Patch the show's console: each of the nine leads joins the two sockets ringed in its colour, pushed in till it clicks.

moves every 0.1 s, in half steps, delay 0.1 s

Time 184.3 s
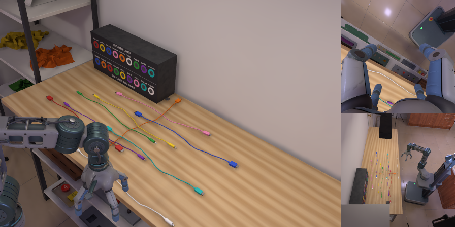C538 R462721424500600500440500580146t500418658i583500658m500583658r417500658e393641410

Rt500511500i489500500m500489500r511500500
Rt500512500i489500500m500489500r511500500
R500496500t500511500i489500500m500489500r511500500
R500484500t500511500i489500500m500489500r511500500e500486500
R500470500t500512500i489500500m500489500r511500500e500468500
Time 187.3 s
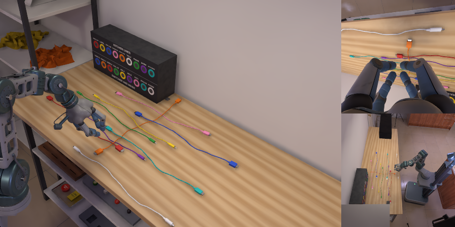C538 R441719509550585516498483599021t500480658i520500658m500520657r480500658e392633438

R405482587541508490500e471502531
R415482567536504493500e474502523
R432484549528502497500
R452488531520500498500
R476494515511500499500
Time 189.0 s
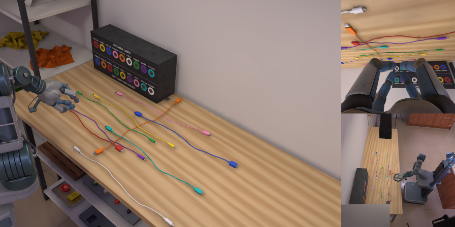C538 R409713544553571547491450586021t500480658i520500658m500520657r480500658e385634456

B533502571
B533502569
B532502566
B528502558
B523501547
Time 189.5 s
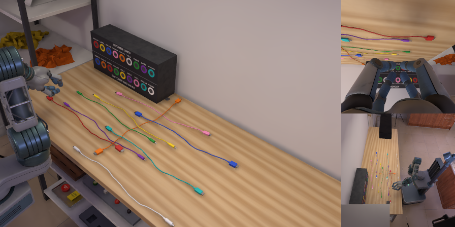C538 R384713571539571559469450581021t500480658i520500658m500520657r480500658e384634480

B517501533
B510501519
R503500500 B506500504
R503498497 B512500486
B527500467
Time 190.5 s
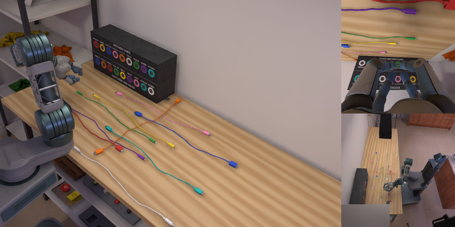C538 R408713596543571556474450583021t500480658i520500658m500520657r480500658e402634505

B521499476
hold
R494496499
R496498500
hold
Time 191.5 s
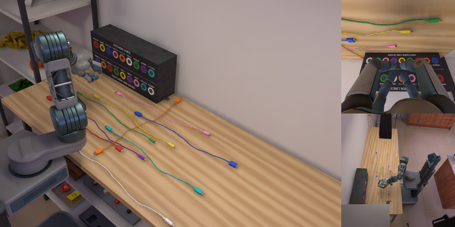C538 R425713600547571553480450584021t500480658i520500658m500520657r480500658e412634510

R511504505500486500500t500498500i502500500m500502500r499500500
R517506506499476502500
R521508508499470502500t500498500i502500500m500502500r497500500
R523508509499466502500r498500500
R524510510499464502500t500498500i502500500m500502500r497500500
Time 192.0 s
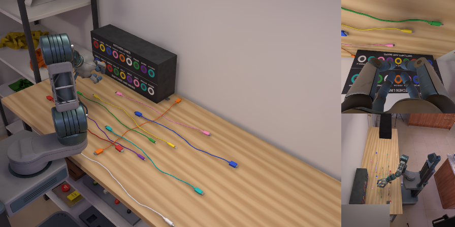C538 R428714602538571559468451581025t500478658i522500658m500522657r478500658e417633505

R526510511500462500500
R526510511500462500500t500498500i502500500m500503500r498500500
R523510512499462502500t500498500i502500500m500502500
R523508512499462502500t500498500i502500500m500502500r498500500
R525510513499462502500
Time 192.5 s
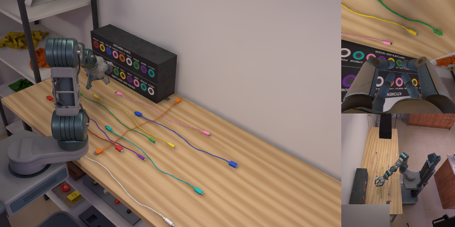C538 R434718605514572568441451564031t500475658i525500658m500525657r475500658e423633500

R525510513499462502500t500498500i502500500m500502500r498500500
R526510511499462502500t500499500m500501500
R524510510500462500500
R523510512500462500500
R525512513499462502500m500501500
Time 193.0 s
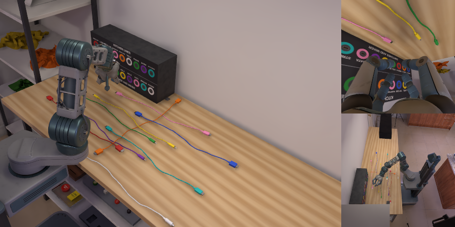C538 R440720608490573568422452541034t500473658i527500658m500527657r473500658e432636503

R525512513499462502500
R524512510500464500500
R524512510500464500500
R523512512500462500500
R523512512499462502500
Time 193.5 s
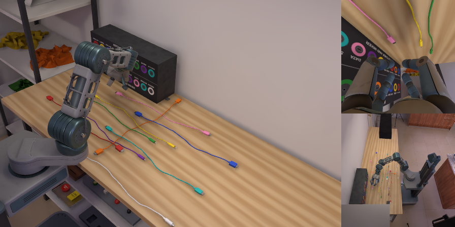C538 R446723611470573561414452515035t500473658i527500658m500528657r473500658e444643513

R522512511500464500500
R522514511500464500500
R520518513500466500500
R518524513500470500500
R510526511500476500500
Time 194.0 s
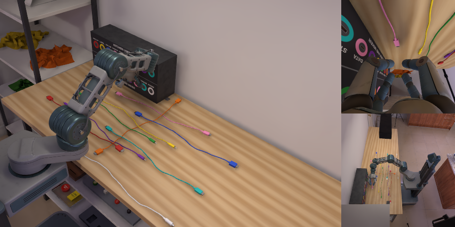C538 R452727614451574546414452483035t500473658i527500658m500528657r473500658e457657526

R500526507
R494524506500496500500
R496514502
hold
hold
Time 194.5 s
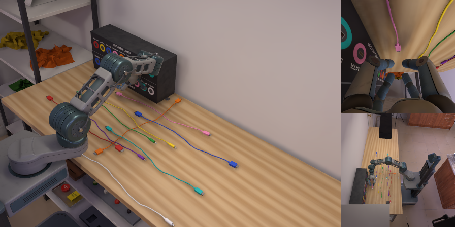C538 R452733615447574541415453476035t500473658i527500658m500528657r473500658e461665533

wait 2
R500508500502500504500
R500518500506500509500
R502532501509502515500
R501542503513502517500
R499550502512500515500
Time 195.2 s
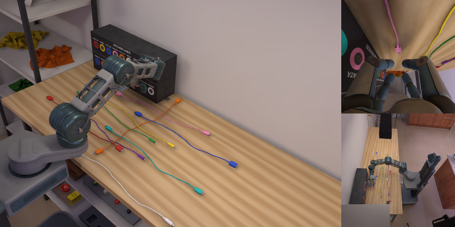C538 R452736615443569545418449474035t500473658i527500658m500528657r473500658e463668533

R499550502508500510500
R500538500
R500524500
R500512500
hold
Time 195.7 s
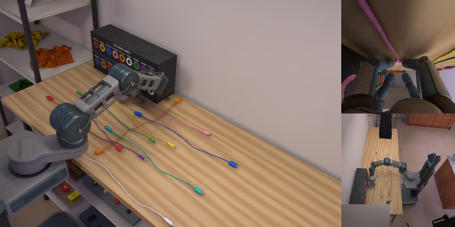C538 R451747616438561549422444471035t500473658i527500658m500528657r473500658e467677534

Rt500499500
hold
Rt500498500i502500500
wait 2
R500502500i502500501
R500504500t500503501i497500501m500495500r505500500
hold
R500504500t500504501i496500501m500495500r505500500
Rt500499500i501500500m500495500r506500500
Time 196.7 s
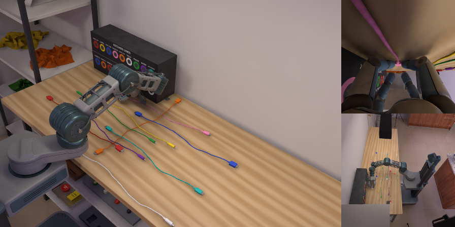C538 R451748616438562549422444471029t500476657i524500657m500524657r476500658e467677534

Rm500495500r505500500
Rm500495500r506500500
Rm500495500r506500500
Rm500495500r506500500
Rm500495500r506500500
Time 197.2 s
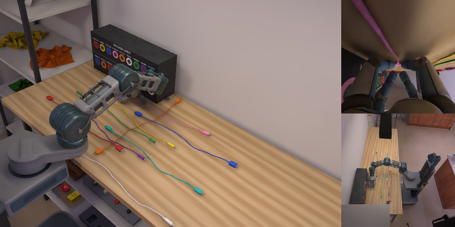C538 R451748616438562549422444471022t500476657i524500657m500517657r484500658e467677534

Rm500495500r506500500
Rm500495500r506500500
Rm500495500r506500500
Rm500494500r505500499
Rt500501500i499500500m500496498r505500497
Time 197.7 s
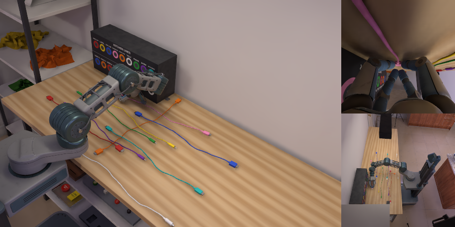C538 R451748616438562549422444471017t500476657i524500657m500512659r490500659e467677534

Rt500503499i495500498m500492495r509500494
Rt500504499i494500498m500491494r510500494
Ri494500498r510500495
R500502500t500502500i497500499m500493497r507500497
R499504502m500494497
hold
Rt500501499
hold
Rt500502499i496500499m500492496r508500496
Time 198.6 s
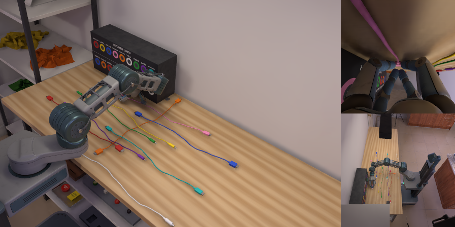C538 R451748616438562549422444471015t500478657i523500657m500512658r491500659e467677534

Rr509500495
Rt500503499i495500498m500491495r510500495
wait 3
R497496501
R497488501
R500472500t500502499i496500499m500492497r508500496
R501458498i497500499m500494497r507500496
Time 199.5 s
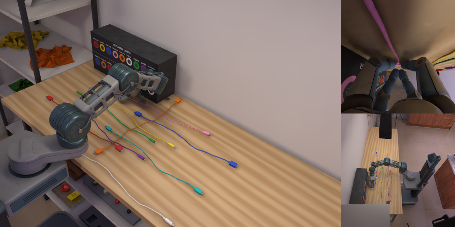C538 R451747616438562549422444472015t500478657i522500657m500511658r492500658e467677534

R503442495500502500500
R503432488500506500500
R512428470502512501500m500493497
R520428451502520501500
R528430435501526503500
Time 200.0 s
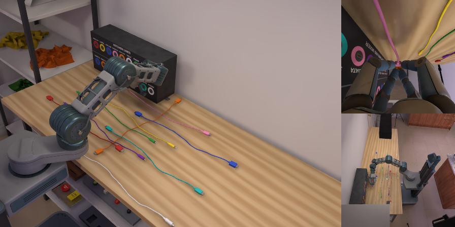C538 R453730612442561553420444477015t500477657i523500657m500512658r492500658e465666528

R529432426501530503500
R532434426500532500500e469434394
R535434428500532500500
R542434435502532501500
R554434446502532501500
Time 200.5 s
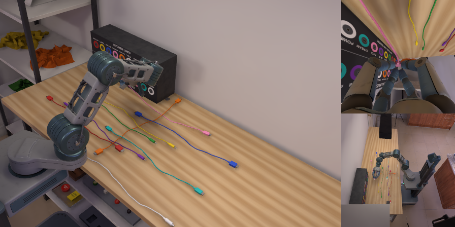C538 R462712593459560568417444500015t500477657i523500657m500512658r492500658e457647502

R563434461500532500500i495500498m500492496r508500496
R574434475500532500500t500503499i494500498m500491496r509500496
R578438487502532501500t500502500i496500499m500493497r507500497
R583440495502530501500
R583442499502530501500t500502499r507500496
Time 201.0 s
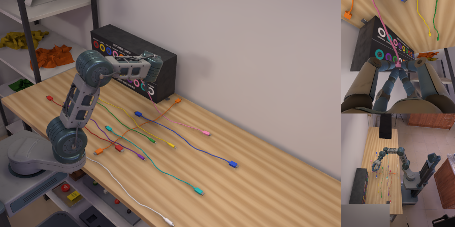C538 R481694585481559578421443524016t500477657i523500657m500512659r491500659e451639488

R580444504502530501500i497500498
R568456523500526500500
R553472544501520498500
R529496560501512498500
R507514561t500503499i496500499m500492496r508500496
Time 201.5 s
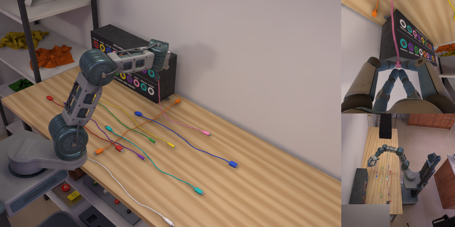C538 R499683591498559581429443540016t500477657i523500657m500512659r491500658e453640490

R497522550500502500500i495500498r509500495
R498526538i496500499r508500496
R498524522t500502500i497500499m500493497r507500497
R499520509
R497514501503500499500t500502499r507500496
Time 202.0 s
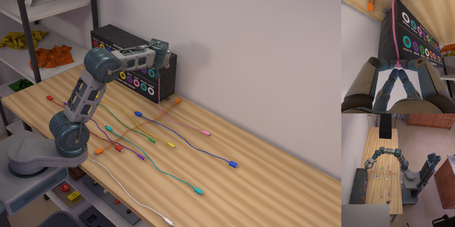C538 R500689601499559581429443541016t500477657i523500657m500512659r491500659e455642499

R498510499m500493496
R499508502496502500500
R501506503490502501500
R500506500497500501500
R499508497509500501500
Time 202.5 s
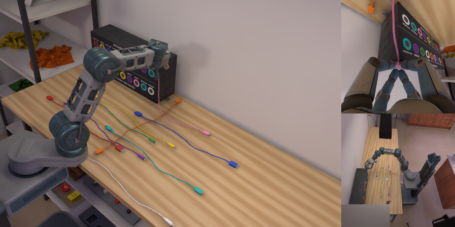C538 R499691601500560580429444543015t500478657i522500657m500512658r492500658e454642499

R499506497507500500500i496500498m500492496r508500496
R500506500497500501500t500502499r509500496
Rt500503499i495500498m500491495r509500495
hold
R500504500497500501500r509500495
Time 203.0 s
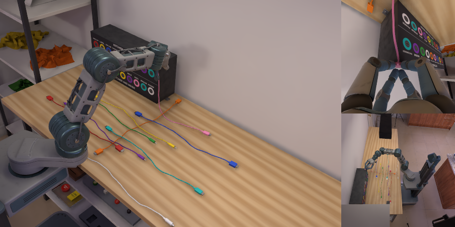C538 R499691601500558581429443541015t500478656i522500656m500511658r492500658e454642499

hold
R500506500
hold
hold
R502504501497500501500
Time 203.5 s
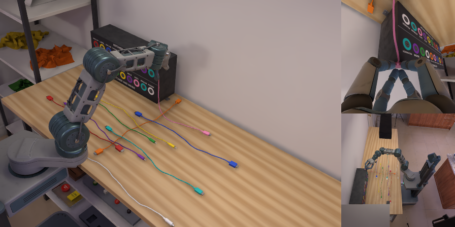C538 R499691601500559581429443542014t500478657i522500656m500511658r492500658e454642499

R501504503495500501500
R501504503493500500500
hold
R500502500
hold
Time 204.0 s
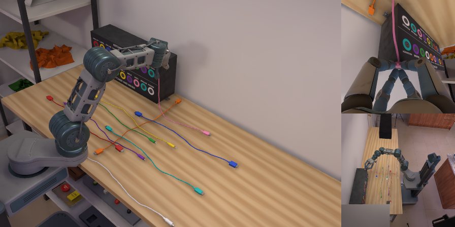C538 R499691601500562579429445544015t500478657i522500656m500511658r492500658e454642500

hold
R501506498506500501500
R500508496512500500500
R499508497503500499500
R500508500492500502500
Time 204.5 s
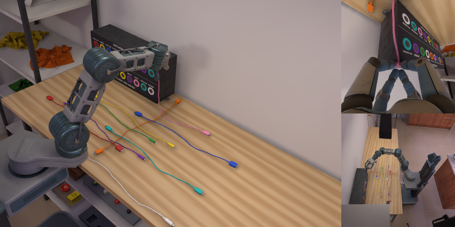C538 R499691601500558581429443541014t500478657i522500656m500511658r492500658e454642499

R501508503497500501500
R501508498509500501500
R500506496506500501500
R500508500497500501500
R501508503493500500500
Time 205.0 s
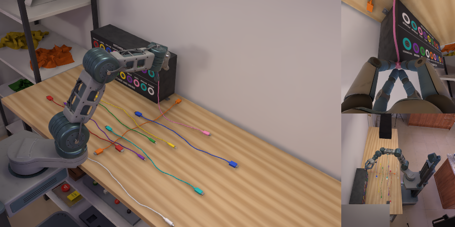C538 R499691601500557582429442540014t500478657i522500656m500511658r492500658e454642498

hold
hold
R500506500497500501500
R502504501495500501500
R502504501495500501500
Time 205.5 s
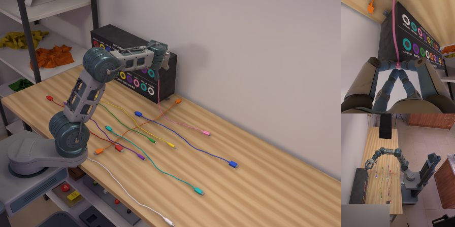C538 R499691601500560580429444542014t500478657i522500656m500511658r492500658e454642499

R502504501495500501500
hold
hold
R500504500
hold
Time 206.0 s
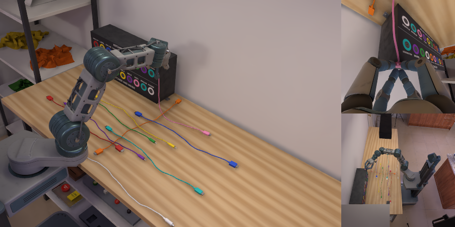C538 R499691601500562579429444544015t500478657i522500656m500511658r492500658e454642500

hold
R502502501
R501500503
R501502503504500500500
R500502500510500499500
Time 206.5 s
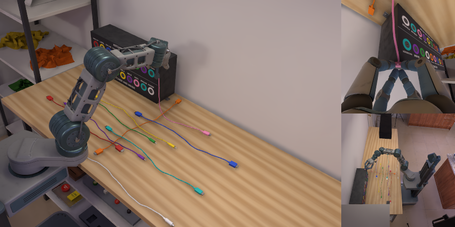C538 R499691602500562579429444544015t500478657i522500656m500511658r492500658e454642500

R499504497510500499500i496499499m500492496r508500496
R500506500m500491496r509500496
R501508503495500501500
R501508503490500501500i495499498r509500495
R499510502497500501500i496499498
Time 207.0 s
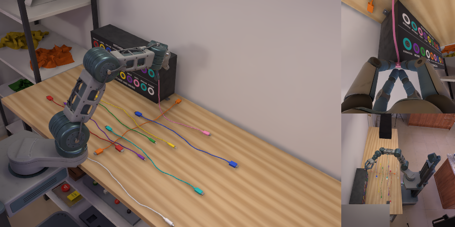C538 R499691601500560580429443542015t500478657i522500657m500512658r492500658e454642499

R501510498509500501500
R501508498506500501500
R500508500497500501500
R501508503
hold
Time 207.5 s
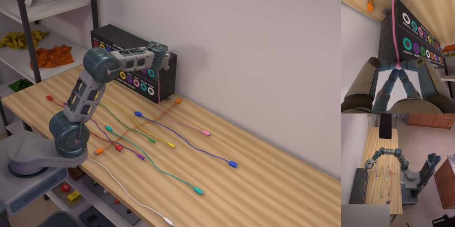C538 R499691601501558581429443541014t500478657i522500656m500512658r492500658e454642499

R500508500497500501500
hold
hold
R501508503497498501500
R501506503495498501500
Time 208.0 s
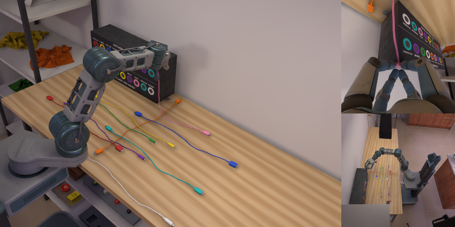C538 R499691601501559581429443542014t500478657i522500656m500512658r492500658e454642499

R502504501493500500500
R500504500495500501500
hold
R502504501497500501500
hold
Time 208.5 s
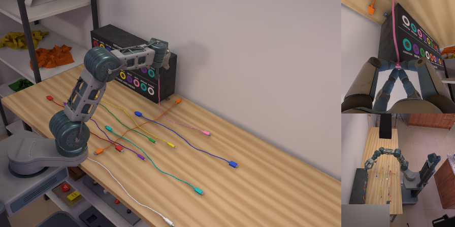C538 R499691602500562579429444543015t500478657i522500656m500512658r492500658e455642500

hold
hold
R501500498t500505498i493499498m500488494r512500494
R499496497t500511495i483499492m500479487r521500487
R500492496t500518491i473499485m500469479r531500478
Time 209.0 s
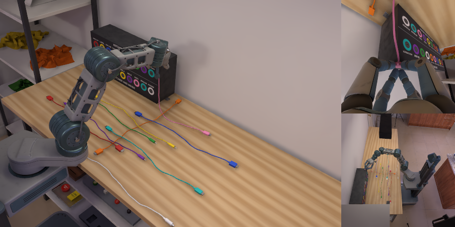C538 R500691602500562578429445544014t500478657i522500656m500511658r492500658e455642501

R499490495t500513494i480499490m500476485r524500484
R492488483500506500500t500507497i489499495m500484491r515500491
R481488470500514500500i489499495
R469488455500522500500i489499495
R460498447500526500500i489499495
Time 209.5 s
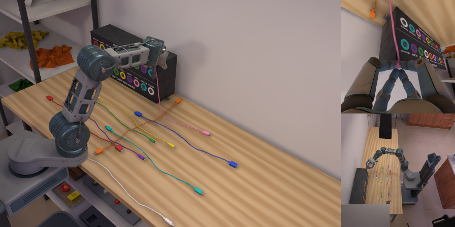C538 R498689598504562578432445547014t500478656i521500656m500511658r493500658e450639496

R447518453500530500500t500509496i487499494m500482490r517500490
R435536465497532501500t500511495i484499492m500479487r520500487e423478446
R428556487496532500500t500513494i481499490m500476485r523500485
R430570504496530500500t500514493i478499488m500474483r526500482
R430578518497528501500t500516492i475499486m500471480r528500480
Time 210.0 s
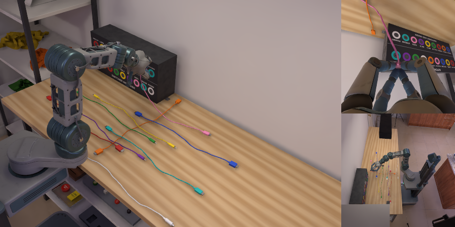C538 R482697588526563573449445566013t500479656i521500656m500511658r494500658e430632483

R432580527496526502500t500518490i473499484m500468477r530500477
R437580534496526502500i473499484
R443582543497526501500i473499484
R448580550497526501500t500517491i473499484
R456578553497526501500
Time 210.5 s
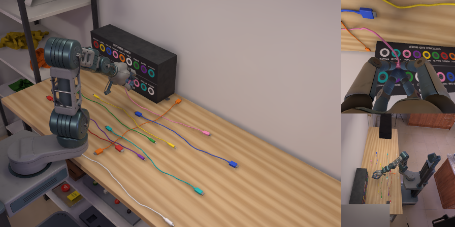C538 R466718597542564564466446577012t500480656i521500656m500511658r494500657e425632497

R468570556497524501500
R480562556498520499500
R501544552498512499500
R521526546500506500500
R527514533
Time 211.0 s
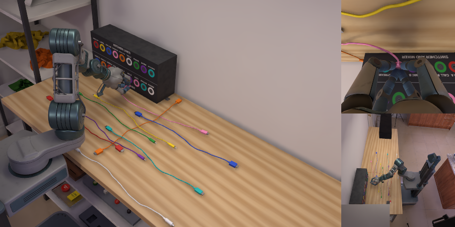C538 R462733611552565555480447582012t500480656i521500656m500511658r494500657e418638528

R519508523
R509502512t500514493i476499486m500472481r527500481
Rt500509496i484499492m500480488r519500488
Rt500506498i489499495m500484491r514500492
Ri489499495r514500491
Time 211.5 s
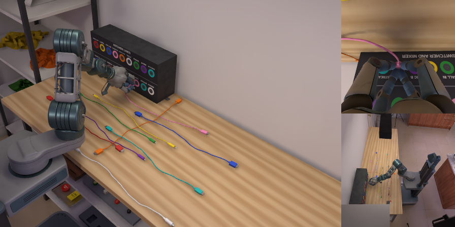C538 R465735615552565555480447582013t500479656i521500656m500511658r494500657e420640533

Ri488499495
Ri488499495r515500491
hold
Ri488499494
hold
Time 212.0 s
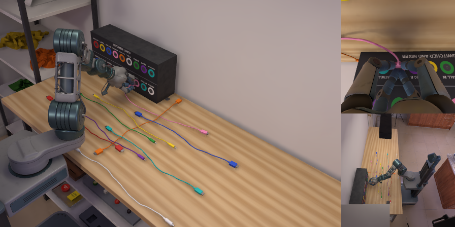C538 R465735615552565555480446582014t500478657i521500657m500511658r494500658e420640533

hold
R504500505496500502500t500512494i482499490m500478486r521500486
R506498509495498504500t500513494i480499490m500476485r523500485
R508498510495496504500i480499489
R508500510496498502500i480499490r523500485
